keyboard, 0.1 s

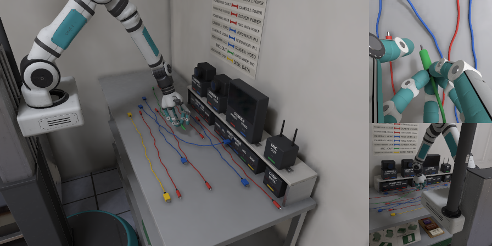R -23 665 1056, 31 92 -23, -79 38 48, 30, tips 0 -44 147, 9 -1 146, 6 11 149, -7 11 148, -9 -1 146. Base. Camera 755, 0 53 85, 100 0 0

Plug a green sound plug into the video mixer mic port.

> d9 s19 i2 q3 x15
